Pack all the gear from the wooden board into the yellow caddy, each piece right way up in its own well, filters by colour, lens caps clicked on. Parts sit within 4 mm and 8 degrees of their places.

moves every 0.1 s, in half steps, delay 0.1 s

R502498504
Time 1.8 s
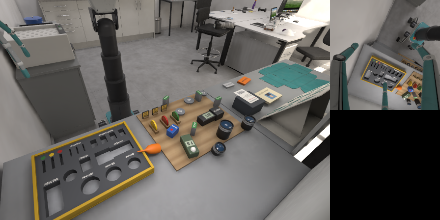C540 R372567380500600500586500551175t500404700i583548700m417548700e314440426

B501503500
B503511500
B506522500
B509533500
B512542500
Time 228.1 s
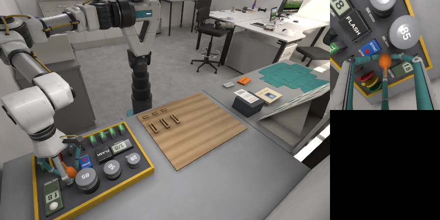C540 R421637326501600498454499411039t500475699i522513700m477513700e369548403

R500458502t500497500i502501500m498501500
R500438502t500497500
R500428502t500498500i502501500m498501500
R500422504t500498500i502501500m498501500
R502420504
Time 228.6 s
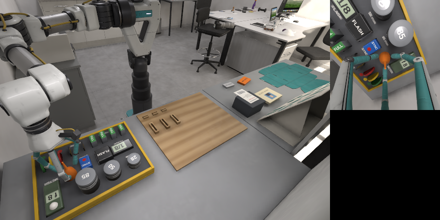C540 R421628326501600498454499411046t500471699i525515699m475515699e368546404

R508418508e502474500
R518416514t500497500i503502500m497502500
R542408530502500502500t500491500i508505500m492504500
R562402543504500502500t500491500i508505500m492505500
R565410545i506503500
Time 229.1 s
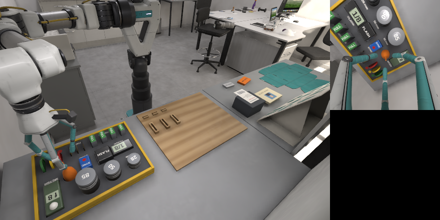C540 R423613328501600498454499411056t500466699i529517699m471517699e368542404

R554428537
R534454526502500500500
hold
hold
hold
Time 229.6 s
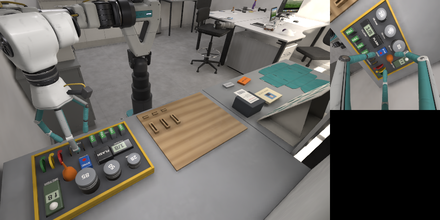C540 R433600334500600500454500411068t500460699i535520699m465520699e371538403

hold
hold
hold
hold
hold
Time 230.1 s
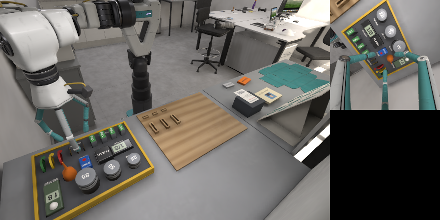C540 R433600334501600500454501411068t500460699i535520699m465520699e372538402

hold
hold
hold
hold
hold
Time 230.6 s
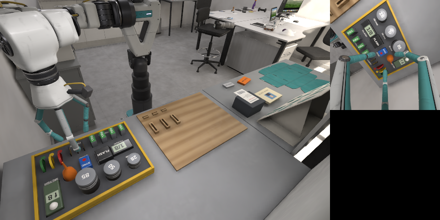C540 R433600334501600500454501411068t500460699i535520699m465520699e372538402

done
